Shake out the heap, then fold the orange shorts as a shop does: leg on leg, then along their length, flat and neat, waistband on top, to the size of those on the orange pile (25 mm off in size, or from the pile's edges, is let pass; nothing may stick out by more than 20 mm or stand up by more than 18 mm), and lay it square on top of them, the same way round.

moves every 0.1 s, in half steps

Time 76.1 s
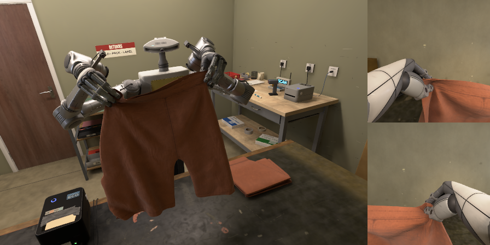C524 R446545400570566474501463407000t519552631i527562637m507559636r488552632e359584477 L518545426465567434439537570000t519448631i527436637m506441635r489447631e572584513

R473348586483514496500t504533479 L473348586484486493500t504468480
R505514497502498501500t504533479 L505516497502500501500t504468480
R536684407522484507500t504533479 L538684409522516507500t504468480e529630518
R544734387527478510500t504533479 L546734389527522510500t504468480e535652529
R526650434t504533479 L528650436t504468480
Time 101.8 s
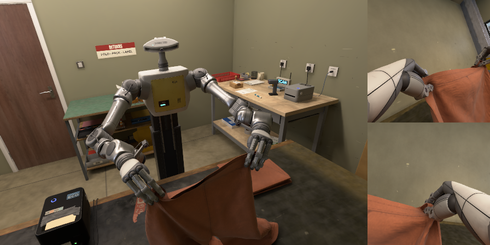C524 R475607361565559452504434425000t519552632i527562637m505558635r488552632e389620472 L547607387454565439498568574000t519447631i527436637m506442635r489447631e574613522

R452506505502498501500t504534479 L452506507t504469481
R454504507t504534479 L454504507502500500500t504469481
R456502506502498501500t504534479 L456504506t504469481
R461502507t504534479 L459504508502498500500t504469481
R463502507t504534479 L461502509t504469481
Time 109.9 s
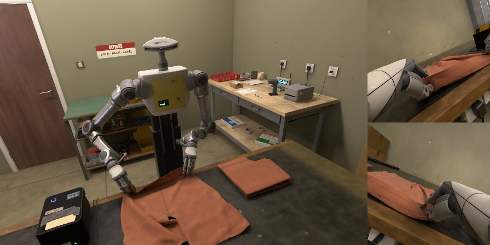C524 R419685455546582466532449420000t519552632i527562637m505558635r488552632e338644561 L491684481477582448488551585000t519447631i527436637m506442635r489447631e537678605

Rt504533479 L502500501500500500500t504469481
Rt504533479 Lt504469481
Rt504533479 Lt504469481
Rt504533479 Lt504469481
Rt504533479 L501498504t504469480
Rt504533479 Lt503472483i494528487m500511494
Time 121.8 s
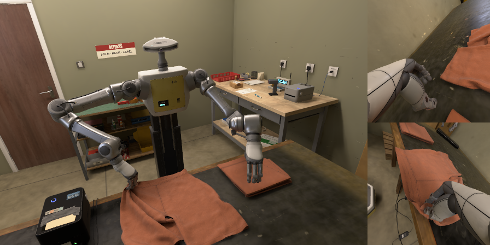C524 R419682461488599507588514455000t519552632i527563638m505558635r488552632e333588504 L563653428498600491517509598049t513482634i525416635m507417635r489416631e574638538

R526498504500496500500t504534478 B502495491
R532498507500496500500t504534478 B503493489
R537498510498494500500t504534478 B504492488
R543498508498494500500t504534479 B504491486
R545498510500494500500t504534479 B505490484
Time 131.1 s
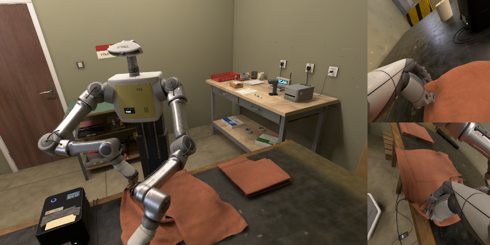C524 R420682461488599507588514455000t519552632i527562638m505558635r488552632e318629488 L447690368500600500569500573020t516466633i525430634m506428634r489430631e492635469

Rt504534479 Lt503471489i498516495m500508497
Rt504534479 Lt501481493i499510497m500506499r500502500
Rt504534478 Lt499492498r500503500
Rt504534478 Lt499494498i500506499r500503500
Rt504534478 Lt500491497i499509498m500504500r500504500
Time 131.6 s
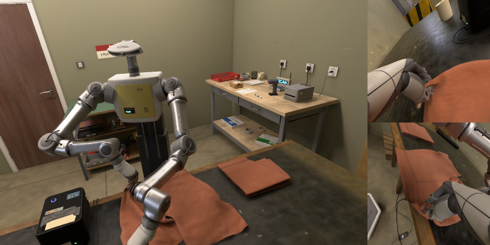C524 R420682461488599507588514455000t519552632i527562638m505558635r488552632e318629488 L447690368500600500569500573001t518452629i524437633m506434633r489434631e492635469

Rt504534479 Lt499493497i499508498
Rt504534479 Lt500485494i499512496m500506498r500503500
Rt504534478 Lt500486494r500502500
Rt504534478 Lt502477489i498516494m499508497r500502500
Rt504534478 Lt502475487i497518493m499509497r500502500
Rt504534479 Lt503472484i497520491m499510496
Rt504534479 Lt503471483i497522490m500511495r500502500
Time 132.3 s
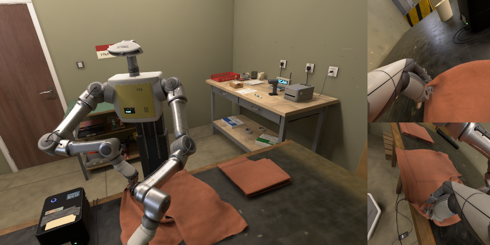C524 R420682461488599507588514455000t519552632i527562638m505558635r488552632e318629488 L447690368500600500569500573000t518452630i524437634m506437634r489439631e492635469

Rt504534478 Lt503470483
Rt504534478 Lt503470483m500511496r500502500
Rt504534478 Lt503471483i491520491
Rt504534479 Lt503471483m500510496r500502500
Rt504534479 Lt503471483i489519492m500511495r500502500
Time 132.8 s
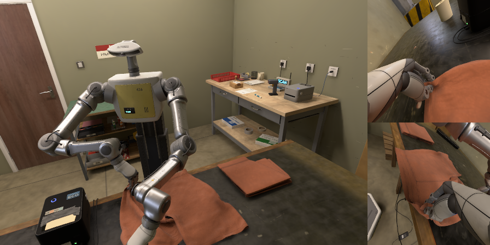C524 R420682460488599507588514455000t519552632i527562638m505558635r488552632e318629488 L447690368500600500569500573000t519449630i532441634m506439634r489441631e492635469

Rt504534478 Lt503471483i489519492r500502500
Rt504534478 Lt503471483i491523490m499512495
Rt504534478 Lt503471483i498529487
Rt504534479 Lt503471483r500501500
Rt504534479 Lt503471482m500512494
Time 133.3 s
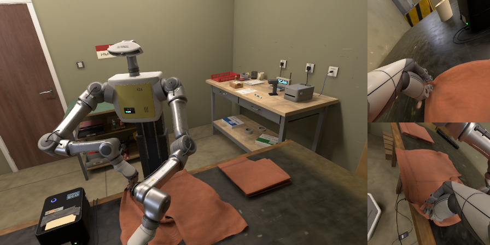C524 R420682461488599507588514455000t519552632i527562638m505558635r488552632e318629488 L447690368500600500569500573000t519447630i527436636m506440634r489444631e492635469

Rt504534478 Lt503471482i494528487r500501500
Rt504534478 Lt503471482
Rt504534478 Lt503471482
Rt504534479 Lt503471482
Rt504534479 L499496502t503471482
Rt504534478 L497490503498502499500t503471482
Rt504534478 L494482499496502499500t503471482
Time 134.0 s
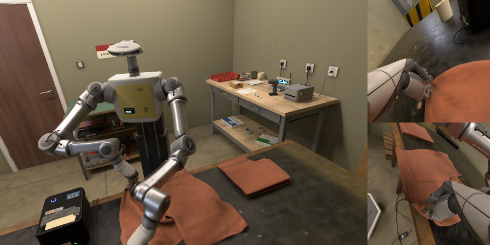C524 R420682460488599507588514455000t519552632i527562638m505558635r488552632e318629488 L447689368500600499569500572000t519447630i527436636m507441634r489445631e492635469

Rt504534478 L494474499494502499500t503471482
Rt504534479 L491472498494504501500t503471482
Rt504534479 L487472497494504501500t503471482
Rt504534478 L484472493492504500500t503471482r500501500
Rt504534478 L482474492491504498500t503471482
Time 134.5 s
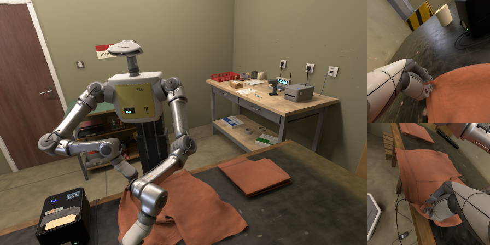C524 R420682461488599507588514455000t519552632i527562638m505558635r488552632e318629488 L444683366500600494571504570000t519447630i527436636m507441634r489445631e492635468

Rt504534478 L479476490489504498500t503471482
Rt504534479 L477478489489506498500t503471482
Rt504534479 L475480489489506496500t503471482
Rt504534478 L474480487489506496500t503471482
Rt504534478 L472480486489506496500t503471482
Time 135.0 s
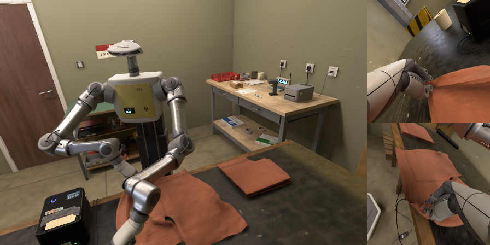C524 R420682460488599507588514455000t519552632i527562638m505558635r488552632e318629488 L438678363502599485574509566000t519448630i527436636m507441634r489446631e489633467

Rt504534478 L471482482489506496500t503471482
Rt504534479 L472486484489506496500t503471482
Rt504534479 L469486483489506496500t503471482
Rt504534479 L472490484489504496500t503471482
Rt504534479 L472490484491504498500t503471482
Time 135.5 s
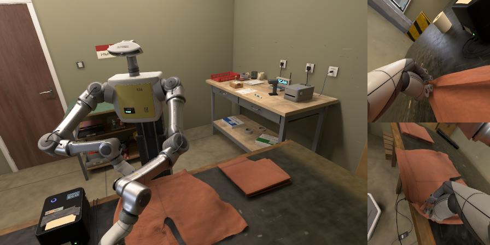C524 R420682460488599507588514455000t519552632i527563638m505558635r488552632e318629488 L430675357504597476578512561000t519448630i527436636m507441634r489446631e482629464

Rt504534479 L474494486491504498500t503470482
Rt504534478 L480494486493502497500t503470482
Rt504534479 L486496491493502497500t503470482
Rt504534479 L493496496t503470482i493528487
Rt504534479 L498496500t503470482
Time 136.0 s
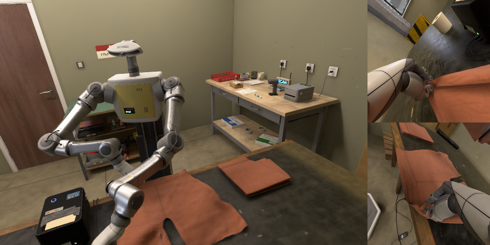C524 R420682460488599506588514455000t519552632i527562638m505558635r488553632e318629488 L425675354505596471580513559000t519448630i527436636m507440634r489446631e477626463

Rt504534479 Lt503470482
Rt504534479 Lt504470481m498513494
Rt504534479 Lt504470481
Rt504534479 Lt504470481
Rt504534479 Lt504470481
Rt504534479 Lt504470481
Rt504534479 Lt504470481
Rt504534479 Lt504470481
Rt504534479 Lt504470481
Rt504534479 Lt504470481
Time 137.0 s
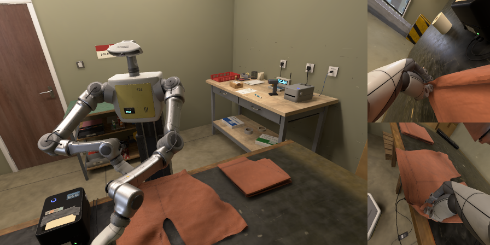C524 R420682460488599506588514455000t519552632i527562638m505558636r488554632e318629488 L425675354505596471580513559000t519448630i527436636m505442635r489446631e477626463

R501496506t504534479 L505492503t504470481
R501488506500498500500t504534479 L509478504t504470481
R501480506500494500500t504533479 L516462507t504470481
R501474506500492500500t504534478 L521452510500502502500t504470481
R504472507500492500500t504534479 L524448513t504470481
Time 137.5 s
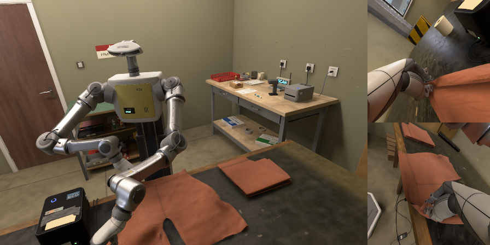C524 R420679460488599506590513458000t519552632i527563638m505558635r488554632e317626486 L427669355505596471580514558000t519448630i527436636m505442635r489446631e481626463

R506470507500492500500t504533479 L528446514500502500500t504470481
R508468508500490500500t504533479 L530442516t504470481
R511466510500488502500t504533479 L537438516500502500500t504470481
R512464509500488502500t504533479 L541438517t504470481
R514466509500488500500t504533479 L546438520500502500500t504470481
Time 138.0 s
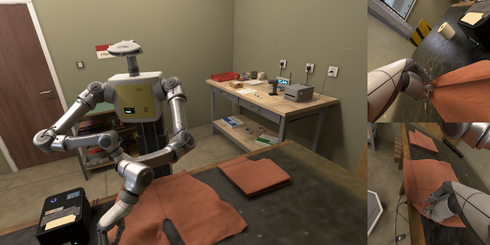C524 R422671462487599504593514466000t519552632i527563638m505558635r488553632e318620482 L435655358504595470581514557000t519448630i527436637m505442635r489446631e491626463

R517464510500486500500t504534479 L550438521502504501500t504470481
R524462513500486500500t504534479 L557436524t504470481
R530460516500486500500t504533479 L563436524505502503500t504470481
R535462519502486500500t504533479 L570438527505502503500t504470481
R539466518502486500500t504534479 L575442530505504503500t504470481
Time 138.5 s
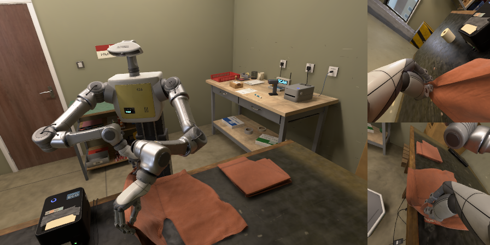C524 R430661465487599503597514479000t519552632i527563638m505558636r488552632e324614476 L451638364502596472582514555000t519448630i527436637m505442635r489446631e505623464

R541472519500486500500t504534479 L577452531505504503500t504470481
R541476519500486500500t504534478 L577462531t504470481
R539482520500486502500t504533478 L577472529503502503500t504470481
R539486518500486502500t504533479 L574480528503504503500t504470481i493529486
R537492518500488502500t504533479 L572486528503504503500t504470481
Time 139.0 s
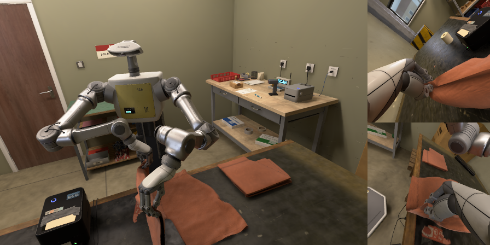C524 R439657468485599501598515491000t519552632i527563638m505558635r488552632e334610470 L468631370499597474583515553000t519448630i527436637m505442635r489446631e520622468

R537492518500488502500t504533479 L570488527t504470481
R535494517500490502500t504533479 L566490528502502501500t504470481
R533494517500490502500t504533479 L562492527502502501500t504470481
R528496516500490500500t504533479 L555494524501502504500t504470481
R526496514500490500500t504533479 L553494523500502502500t504470481
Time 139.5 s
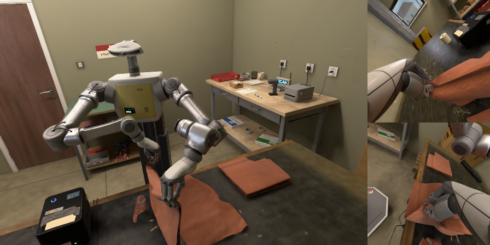C524 R449656472484599500599516501000t519552632i527563638m505558635r488552632e344608466 L486630376495597475584517551000t519448630i527436636m505442635r489446631e531622475

R524496513500492500500t504533479 L546496520502502501500t504470481
R519496512499494502500t504533479 L539496518502502501500t504470481
R510498508t504533479 L521496512t504470481
R501498504500500500500t504533479 Lt504470481
Rt504533479 L497496503t504470481
